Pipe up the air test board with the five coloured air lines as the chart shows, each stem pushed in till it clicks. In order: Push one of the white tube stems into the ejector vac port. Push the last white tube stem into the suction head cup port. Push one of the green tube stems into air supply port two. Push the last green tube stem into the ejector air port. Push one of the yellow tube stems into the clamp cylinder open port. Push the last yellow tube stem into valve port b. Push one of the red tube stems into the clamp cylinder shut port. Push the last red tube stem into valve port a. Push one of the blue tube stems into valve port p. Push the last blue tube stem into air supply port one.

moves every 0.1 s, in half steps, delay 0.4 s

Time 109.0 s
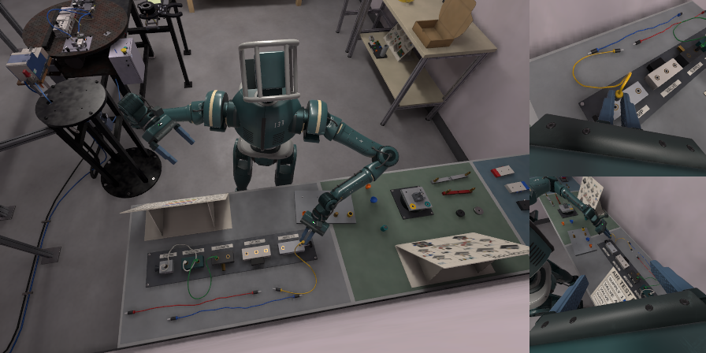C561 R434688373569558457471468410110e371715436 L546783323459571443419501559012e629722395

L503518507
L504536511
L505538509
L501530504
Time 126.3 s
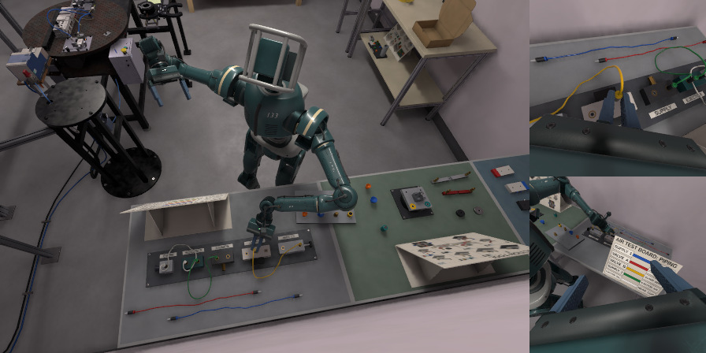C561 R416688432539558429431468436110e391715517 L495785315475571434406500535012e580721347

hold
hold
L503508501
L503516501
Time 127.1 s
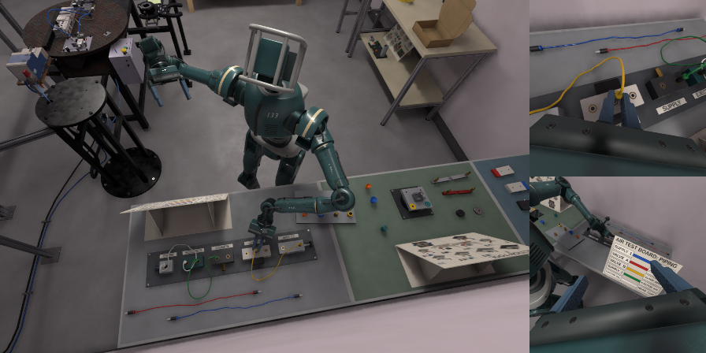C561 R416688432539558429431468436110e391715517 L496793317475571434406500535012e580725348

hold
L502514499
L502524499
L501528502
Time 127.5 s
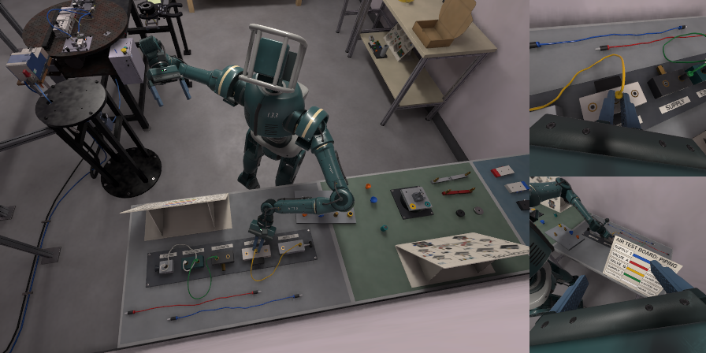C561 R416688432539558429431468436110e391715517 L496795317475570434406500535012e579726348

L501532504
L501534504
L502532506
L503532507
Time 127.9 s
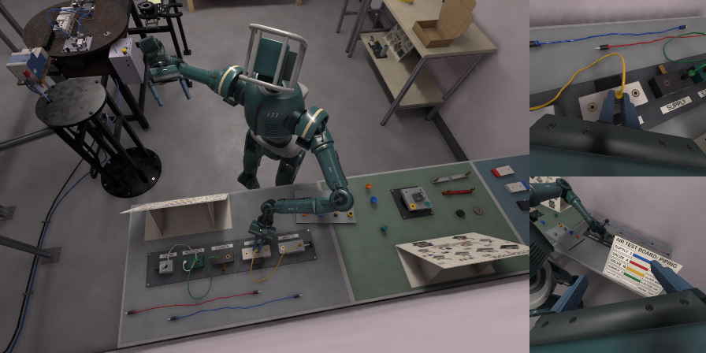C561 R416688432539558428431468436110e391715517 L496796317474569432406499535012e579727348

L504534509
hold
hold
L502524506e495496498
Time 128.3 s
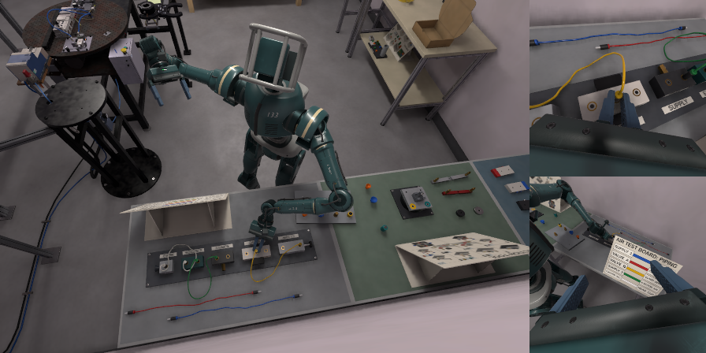C561 R416688432539558428431467436110e391715517 L496798317474568431406499535012e579728348

L501516504e494488496
L501506502e497490497
L499498498
L499496498
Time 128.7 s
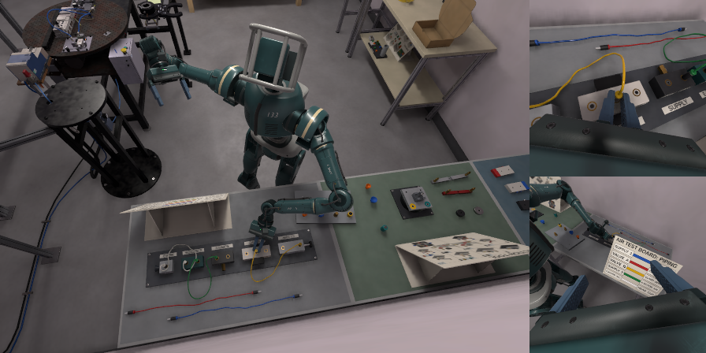C561 R416688432539558428431468436110e391715517 L496798317474567431406499534012e579728348

hold
hold
hold
L499500498498500501515
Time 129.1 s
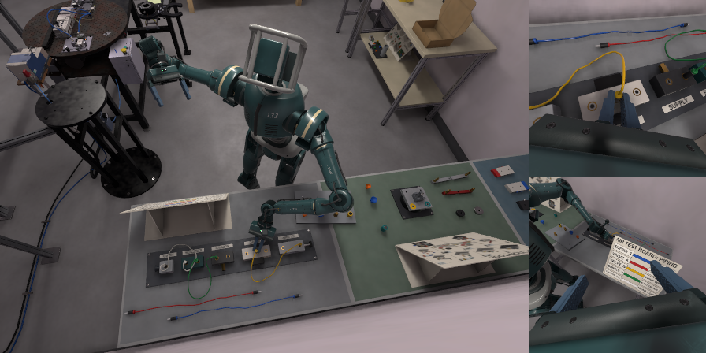C561 R416688432539558429431468436110e391716517 L496798317475571434406500535012e578726348

hold
hold
hold
L502498506
L509480522
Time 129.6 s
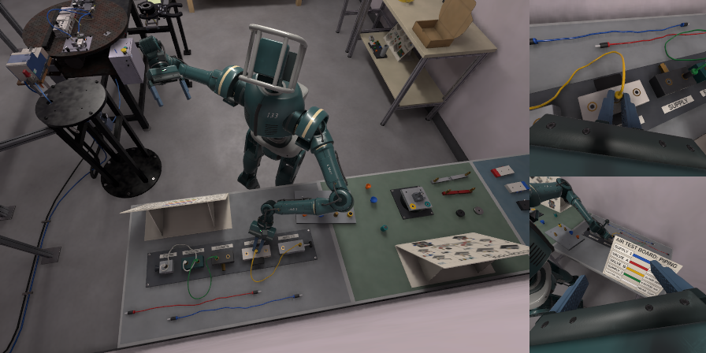C561 R416688432539558429431468436110e391715517 L496797316475571434406499535018e579726348

L514456535
L514434537
L510424532500500500504
L505422519e516466502
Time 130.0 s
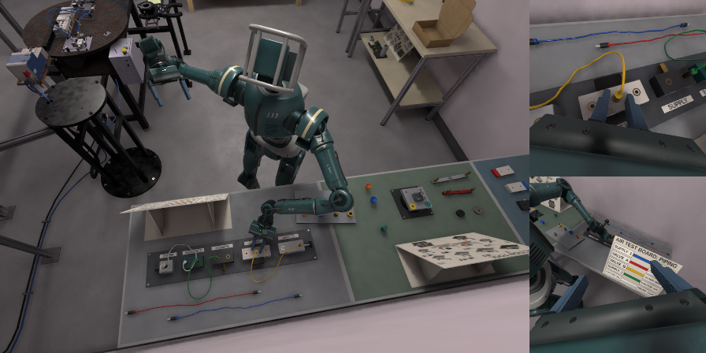C561 R416688432539558429431468436110e391715517 L497796318475571434406499535027e580726348

L501432504
L500460500
L500488500
hold
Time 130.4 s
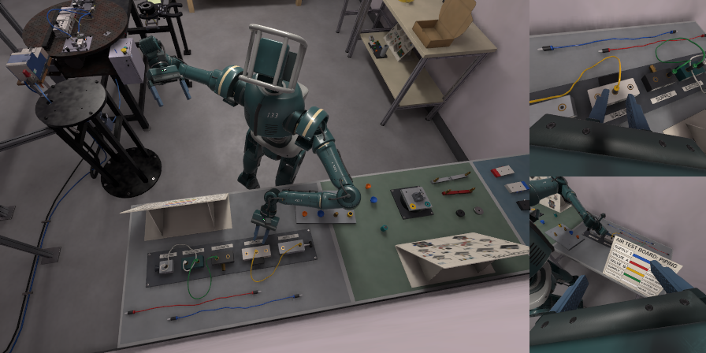C561 R416688432539558429431468436110e391715517 L500780325475570434406499535031e585720349

hold
hold
hold
L502476499
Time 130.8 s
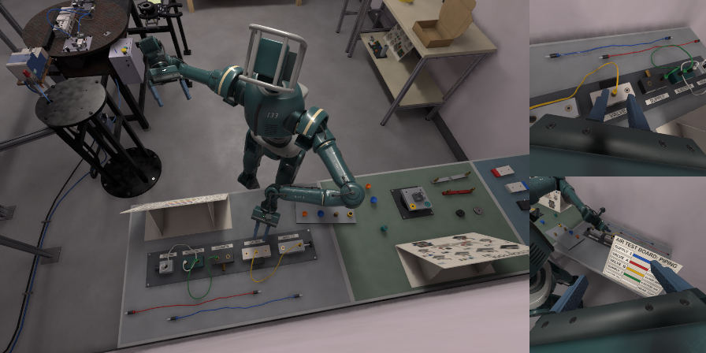C561 R416688432539558429431468436110e391715517 L499775325475570434406500535031e586718349

L502452499
L503442501
L503446501
L502448499
L502450499e503476503
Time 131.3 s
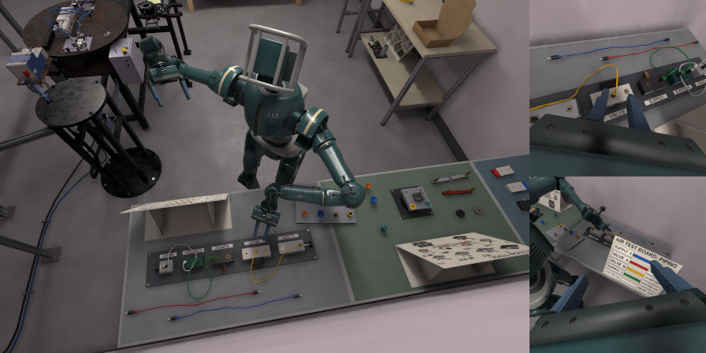C561 R416688432539558429431468436110e391715517 L500771325475570434406500535031e586717349

L500448500
L501448502
L503448501
L502448499
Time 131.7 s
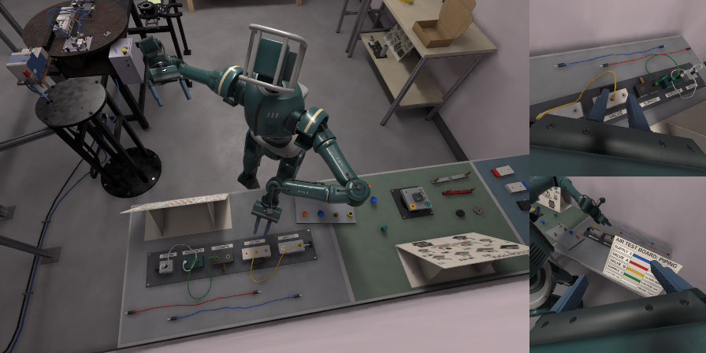C561 R416688432539558429431468436110e391715517 L500760325475570434406500535031e588713350

L502448499502500499500
L502450499
L501468502
L500490500
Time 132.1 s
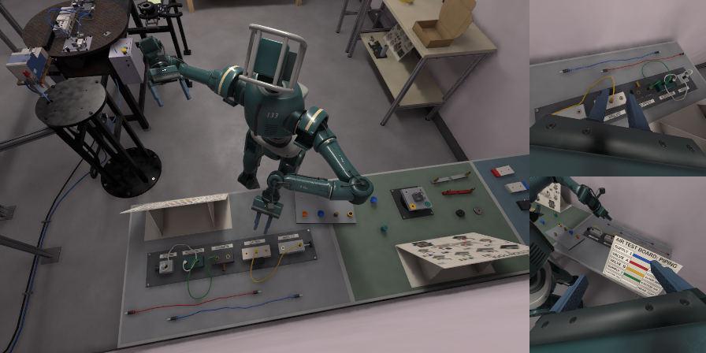C561 R416688432539558429431468436110e391715517 L501748325475570434406500535031e589709350

hold
hold
hold
hold
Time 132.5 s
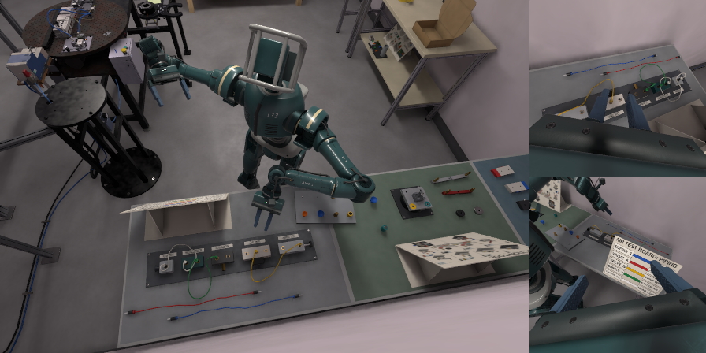C561 R416688432539558429431468436110e391715517 L501740325475571434406500535031e589705351

B501499501
B504495503
L500500500 B508490506
B513485509
B517481512
B521477515
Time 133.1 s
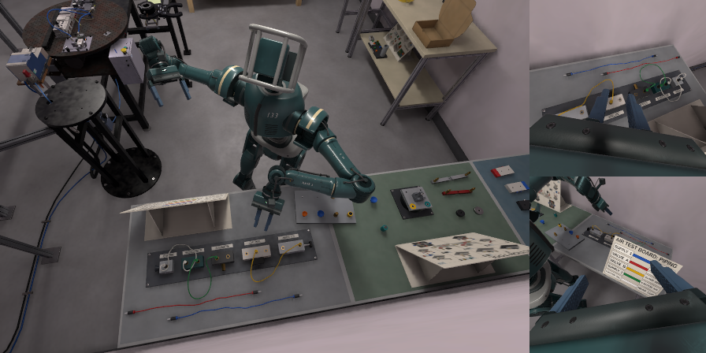C561 R416688432539558429431468435110e390715516 L501740325475571434406500535031e589706351

B524473518
B527470520
B529468521
B531466523
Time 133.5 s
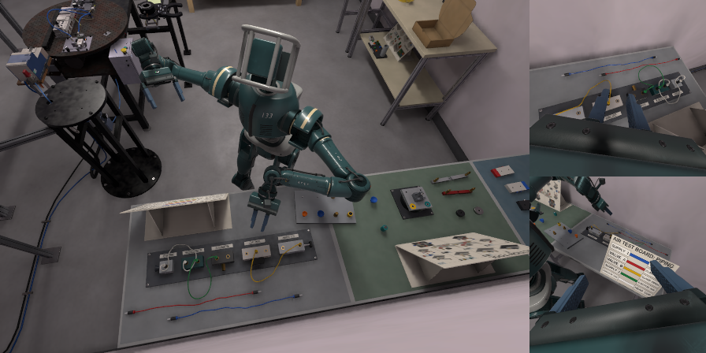C561 R408688427542558430433468433110e378715511 L496740324477571433405500532031e582706352

B531465523
B532463524
B533463524
B532465523
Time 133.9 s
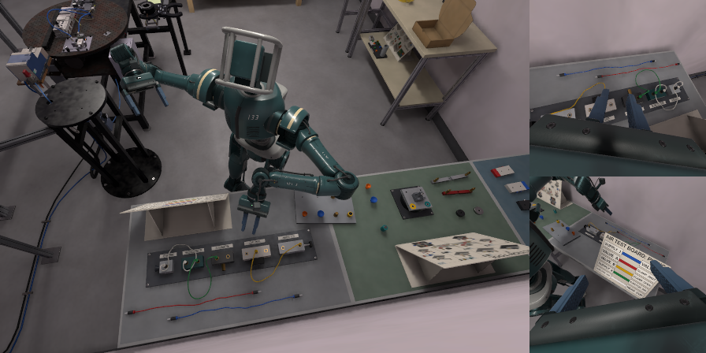C561 R392688418546558433437468429110e357715499 L487740320482571432404500526031e571706354

B530467522
B527469520
B525472518
B522475516
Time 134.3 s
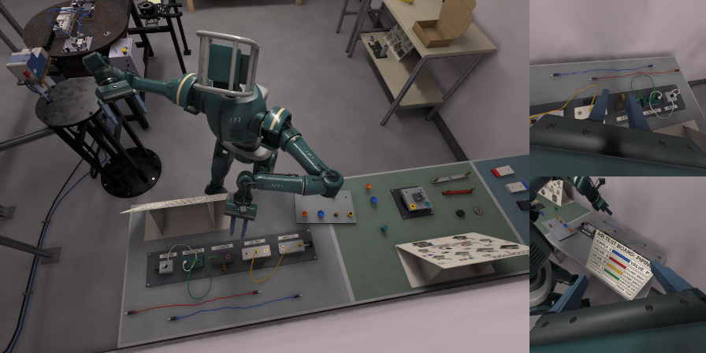C561 R377688409550558436442468426110e339715489 L477740316486571431402500520031e561706356

B518480513
B514483511
B510488508
B506493504
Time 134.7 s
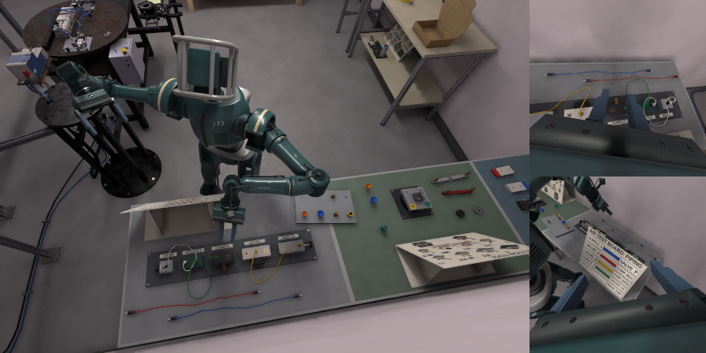C561 R362688398554558439446468422110e320715475 L468740312490571430401500514031e549706356

hold
hold
hold
hold
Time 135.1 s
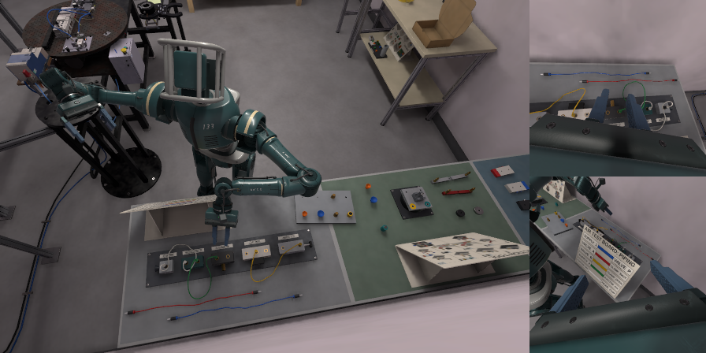C561 R354688391556558441449468420110e309715467 L463740309493571430401500510031e542706356

hold
hold
hold
L509518491509512487503
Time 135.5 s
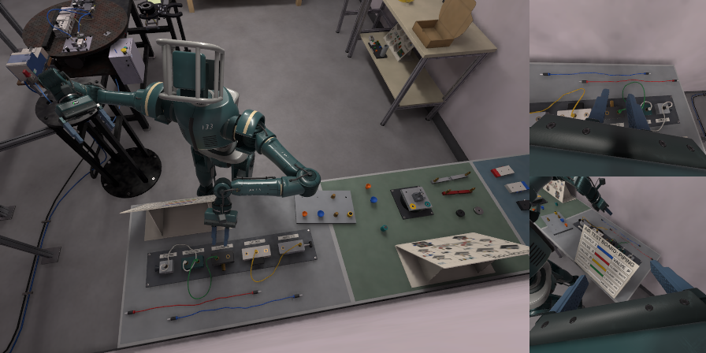C561 R354688391556558441449468420110e309715467 L463740309493571430401500510031e542706356

L518536480517524476506
L523546473523530469500
L525550473524532465500
L523548473523530467500
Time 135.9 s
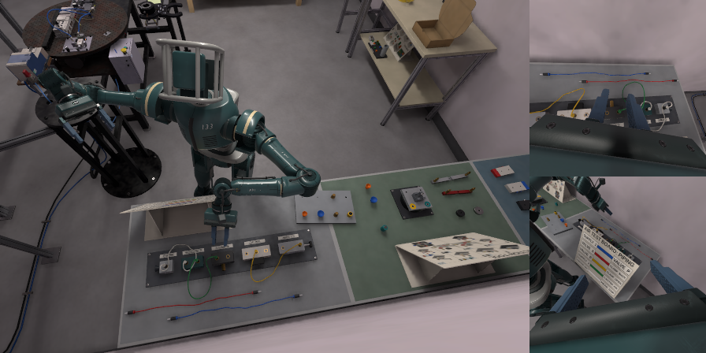C561 R354688391556558441449468420110e309715467 L464741308493573432401504514033e542706356

L523544475521528468505
L524542477521528470500
L524542477523530469503
L523542475521530468500
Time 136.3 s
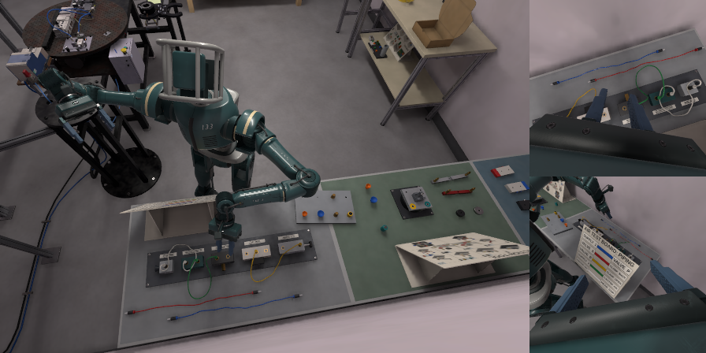C561 R354688391556558441449468420110e309715467 L468750303497583445409520535037e542707356

L525542475521530468503
L525542475521528470500e468494479
L525540475521528470503e463496478
L525538473521530470500
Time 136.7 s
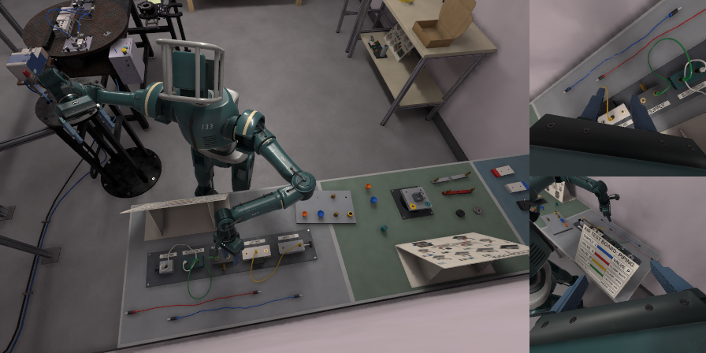C561 R354688391556558441449468420110e309715467 L474760298507591459425532558045e539707353

L525540475521530470500
L525538475521528470500
L527538475521528468503
L525538473521528468500
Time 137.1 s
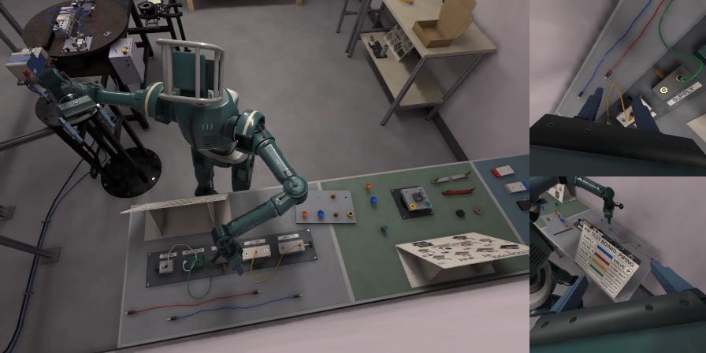C561 R354688391556558441449468420110e309715467 L479769292522593470449537578051e532707349

L527538473521530468500
L525538473521530470500
L525536473521528470500
L527538471521530468500
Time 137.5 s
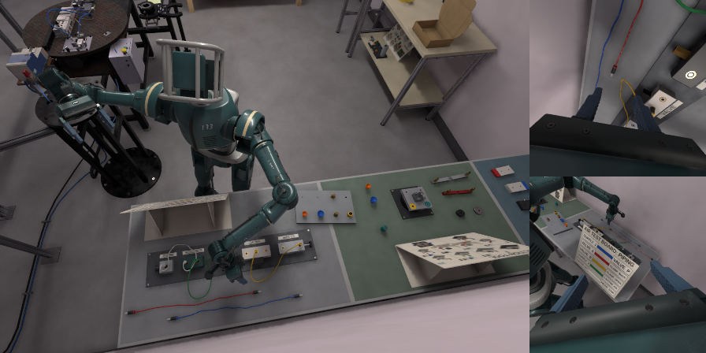C561 R354688391556558441449468420110e309716467 L485778286540589480479530593054e520710343

L528540467522532465500
L527538469523530467500
L521530473519526472500
L512518485510516483500
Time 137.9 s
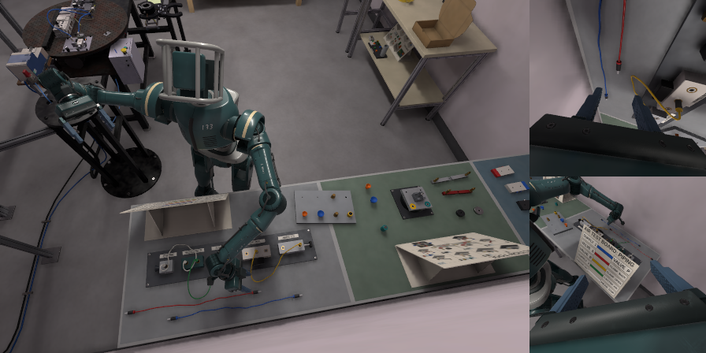C561 R354688391556558441449468420110e309716467 L491787279556581483506516598054e509715340

hold
L502500500
hold
hold
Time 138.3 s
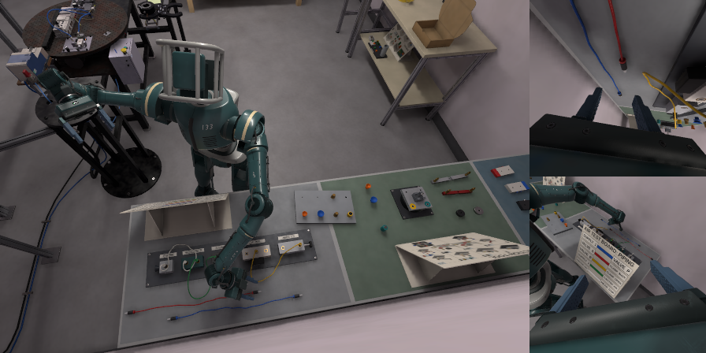C561 R354688391556558441449468420110e309716467 L495793274568571482525500597054e498722339

hold
hold
L500500502
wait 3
L500520498500502500474
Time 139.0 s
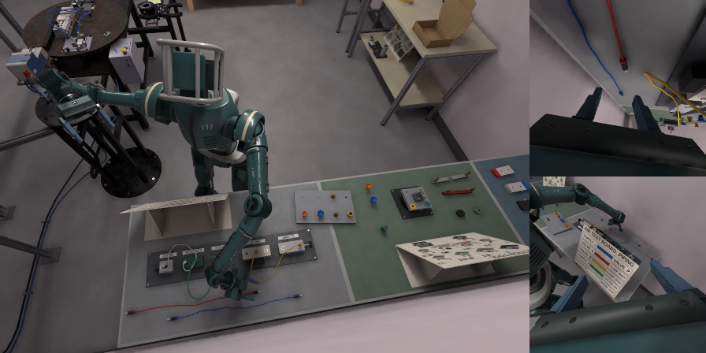C561 R354688391556558441449468420110e309716467 L496793274569571482526500597054e499722339

L500540498500504500500
L498550498500504500500
L498550496
L498544498500502500500
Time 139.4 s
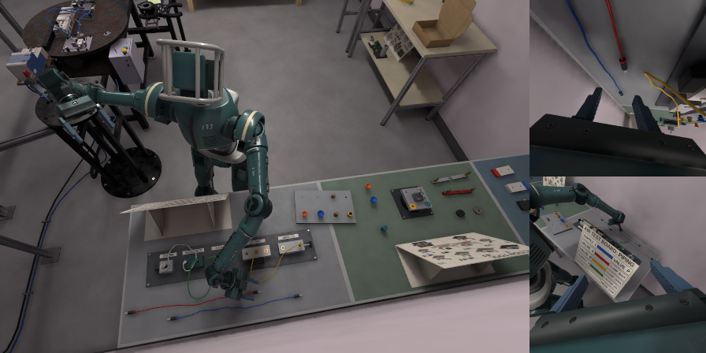C561 R354688391556558441449468420110e309716467 L496794274568571482526500597053e499722339

L500540500e479524506
L500534500e479518506
L500526500
L500516500
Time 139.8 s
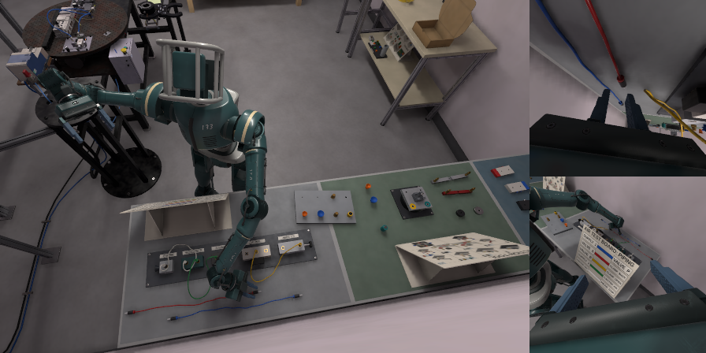C561 R354688391556558441449468420110e309716467 L495804273568571481528500596028e495729340

hold
hold
hold
L500506500500502502472
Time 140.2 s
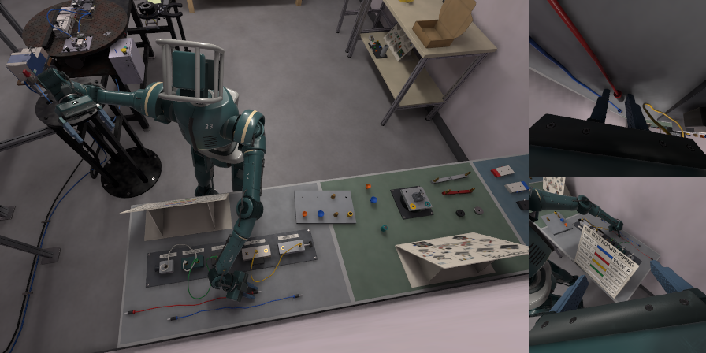C561 R354688391556558441449468420110e309715467 L495810274568570480528500596028e491733341

hold
hold
hold
hold
hold
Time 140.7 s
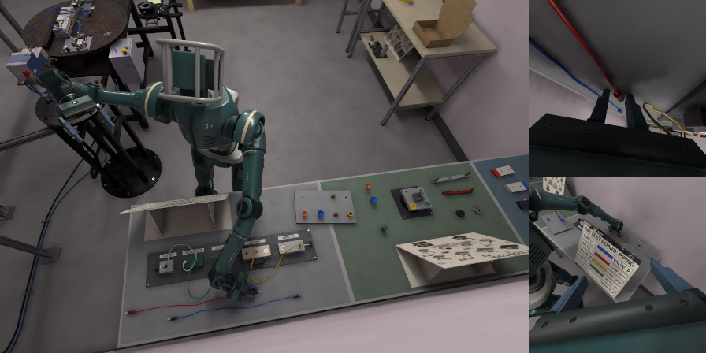C561 R354688391556558441449468420110e309715467 L495810274568570480528500596028e490734341

hold
hold
L506482497
L516458500
L537432504
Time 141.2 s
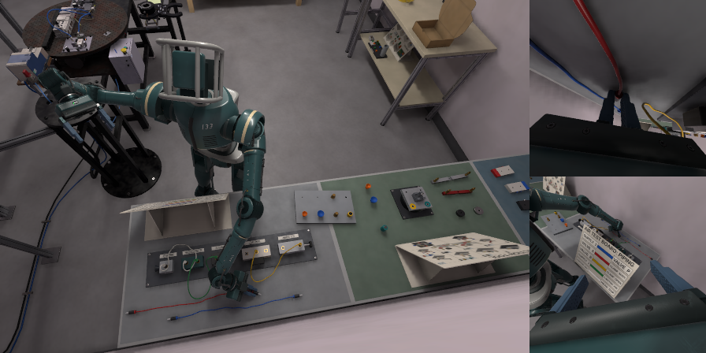C561 R354688391556558441449468420110e309715467 L495810274568571480528499596012e491733341

L553422510500498500500
L568418511498496500500
L574424512496492500500
L586434515490484503500e581450519
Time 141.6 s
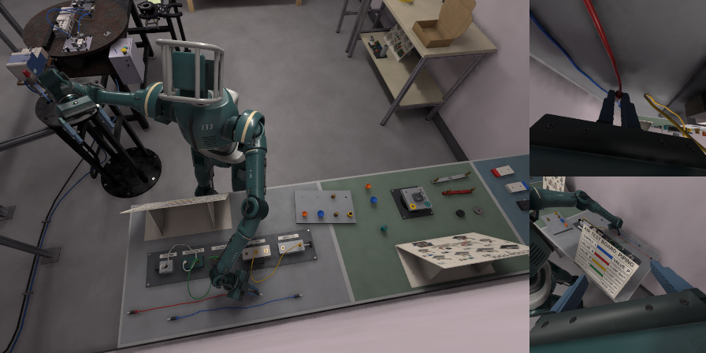C561 R354688391556558441449468420110e309715467 L498804274568571480529500596012e496729340

L593448518485476506500
L599458521479470506500
L601464521477466509500
L601466521475466509500
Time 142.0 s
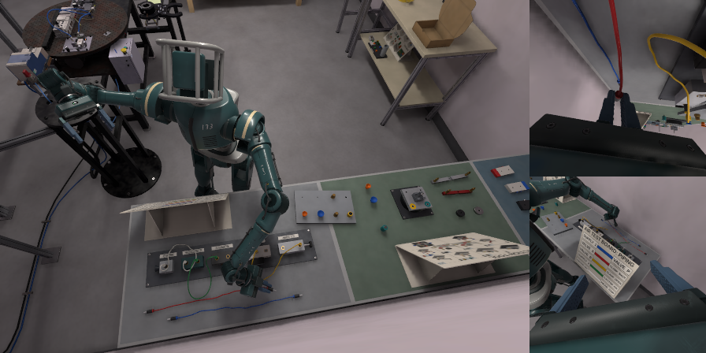C561 R354688391556558441449468420110e309715467 L515786277568571481523505597012e518714342

L601464521475466507500
L601466521475466507500
L603466521475466509500e553488544
L603466521475466509500
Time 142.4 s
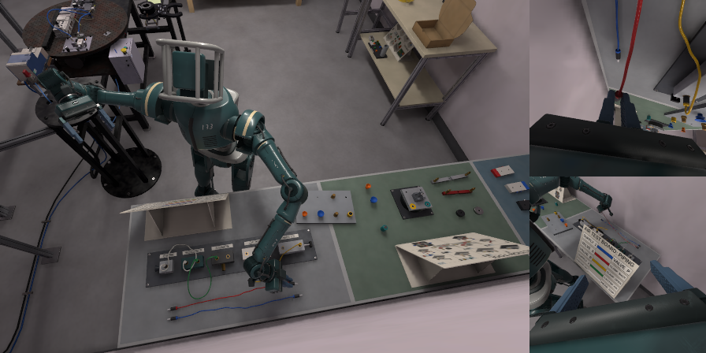C561 R354688391556558441449468420110e309715467 L537777281567572485498523597012e535710351

L595466522475466507500
L571476524473466507500
L537486528469464508500
L501496528469466508500
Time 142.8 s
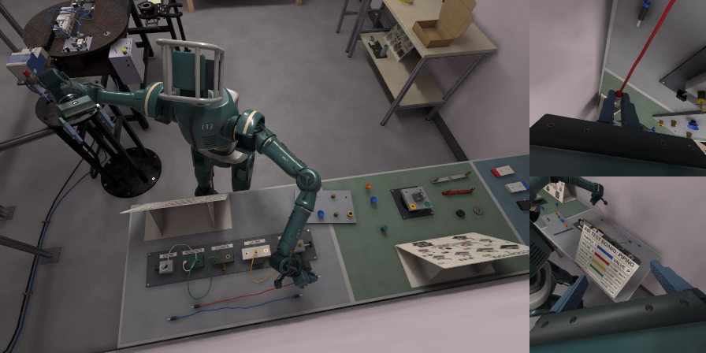C561 R354688391556558441449468420110e309715467 L559769285566574488472539588012e547708360

L477504527471468507500
L461510529467466508500
L457514533463464508500
L456514535461462510500
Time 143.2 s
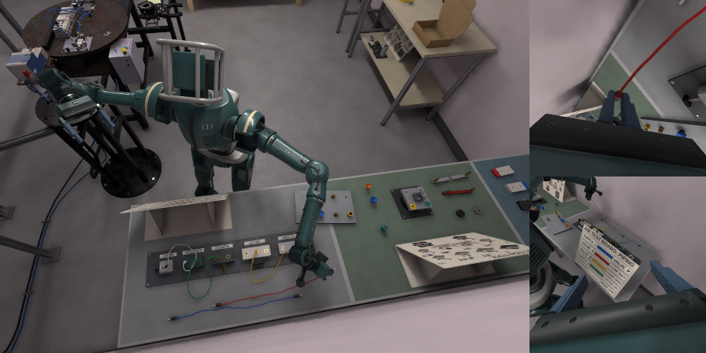C561 R354688391556558441449468420110e309715467 L569766290565575488451553569012e553709367

L456512535459460511500
L457512533459462511500
L457512531459462513500
L459512531459462513500
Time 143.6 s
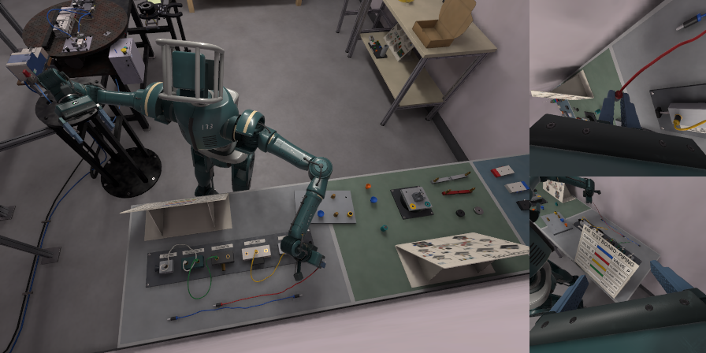C561 R354688391556558441449468420110e309715467 L561768297564575485434564538012e557710372

L459510531459464513500
L459510531459464515500
L459512531458464517500
L461512529460464517500
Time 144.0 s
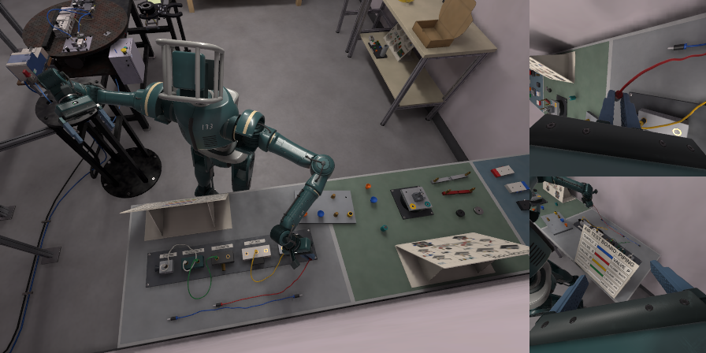C561 R354688391556558441449468420110e309715467 L552770304563575479423563497012e559712376

L461510529460464517500
L459510529458466517500
L461512529458466519500
L463516526458468519500
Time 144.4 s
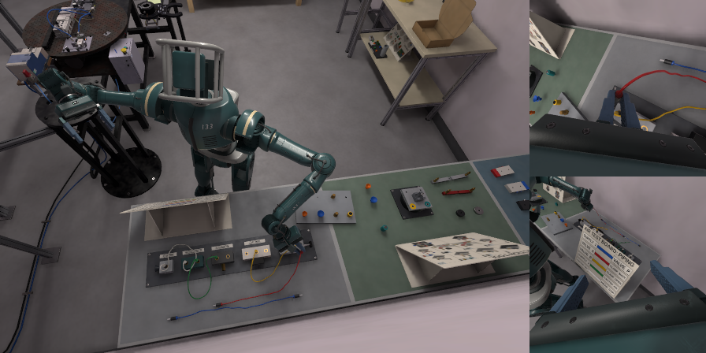C561 R354688391556558441449468420110e309715467 L542773312560574471423545454012e561713379

L466522524462472518500
L476540517473480513500
L487552510485488508500e490504479
L494536503e492500485
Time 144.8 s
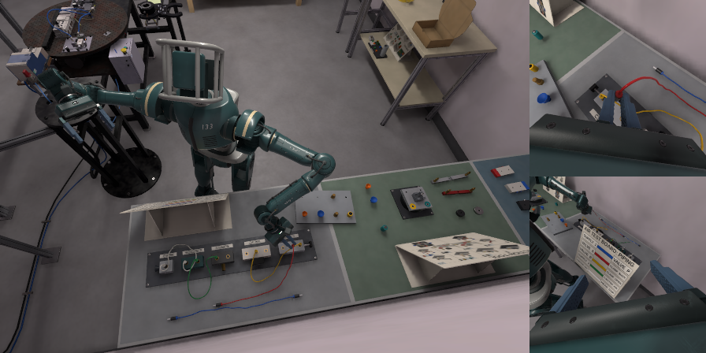C561 R354688391556558441449468420110e309715467 L534775317559572464433519429012e561714379

L498512500498498502500e497498494
hold
hold
L492516503
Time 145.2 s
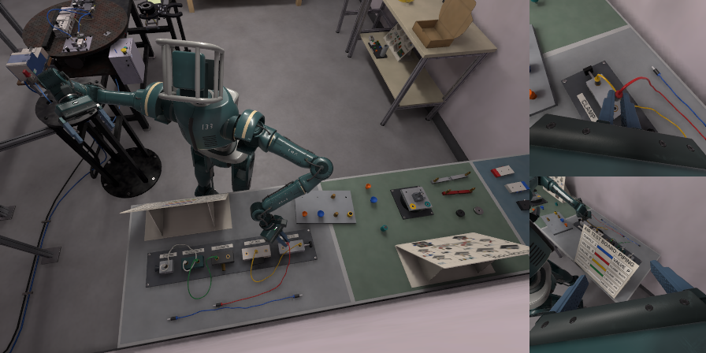C561 R354688391556558441449468420110e309715467 L530784321558570459442500419012e559715375

L484532504
L488534501
L494528501
L498516500
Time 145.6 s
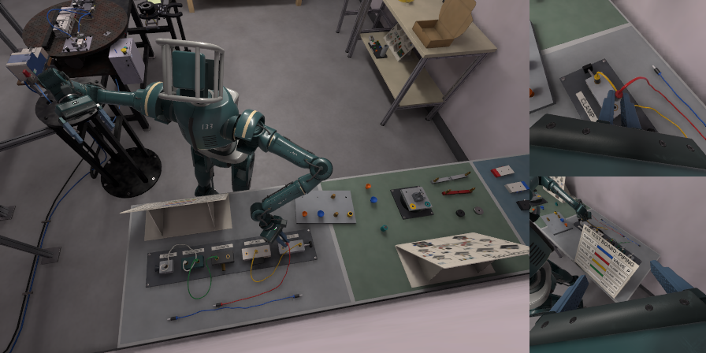C561 R354688391556558441449468420110e309715467 L529786321558571459442500418012e558715374

L500506500
hold
hold
L498508498
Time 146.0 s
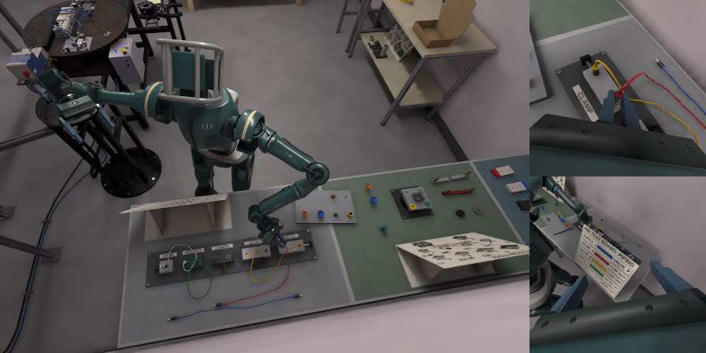C561 R354688391556558441449468420110e309715467 L527791321558571459442500418012e556716371

L498516498
L498520498
L500516498
L500510500
hold
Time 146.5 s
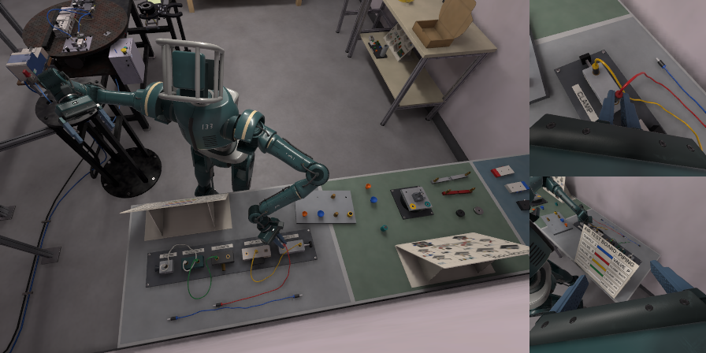C561 R354688391556558441449468420110e309715467 L527792321558571459443500418012e556716370

hold
hold
L500512500
L498522500
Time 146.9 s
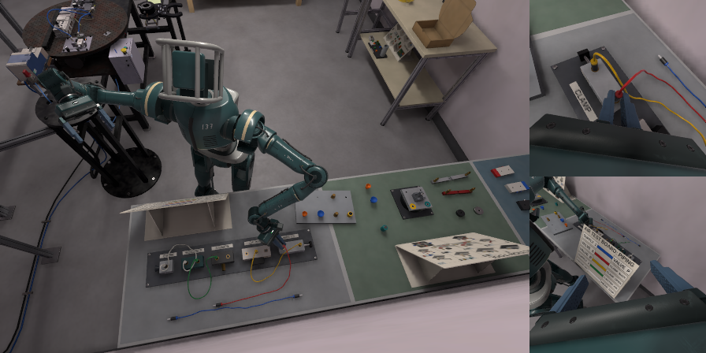C561 R354688391556558441449468420110e309715467 L527795321558570459443500418012e554717369

L498526500
L498528500e491504489
L496530502
L494526503
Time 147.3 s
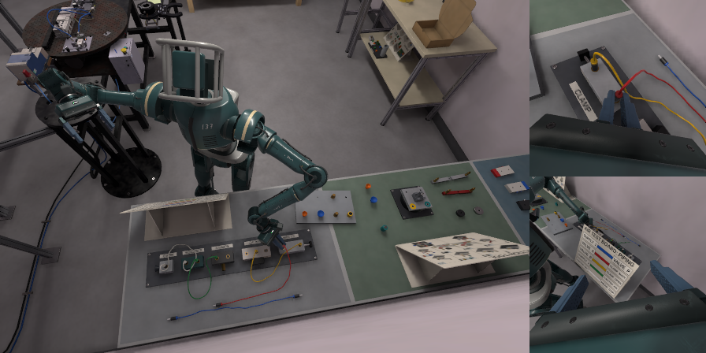C561 R354688391556558441449468420110e309715467 L527796321558570459443500418012e554718368

L492530505
L492532505e500512502
hold
hold
